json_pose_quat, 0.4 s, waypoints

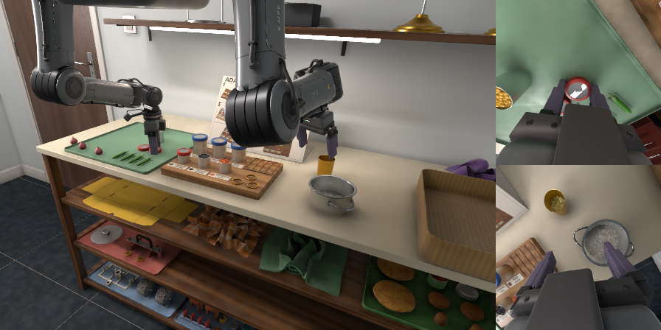R 315 -337 958, 32 -13 -94, -39 -92 0, 94. L 328 290 819, 0 0 -100, -85 -52 0, 48. Base. Camera -516 -498 1289, 82 38 -43, 43 -90 3
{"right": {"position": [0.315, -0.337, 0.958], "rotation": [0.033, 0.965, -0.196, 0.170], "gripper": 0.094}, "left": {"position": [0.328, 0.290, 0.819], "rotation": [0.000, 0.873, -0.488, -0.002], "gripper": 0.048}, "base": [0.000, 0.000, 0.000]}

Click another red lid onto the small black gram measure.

{"right": {"position": [0.316, -0.338, 0.958]}, "left": {"position": [0.319, 0.243, 0.875], "rotation": [0.000, 0.871, -0.492, 0.000], "gripper": 0.038}}
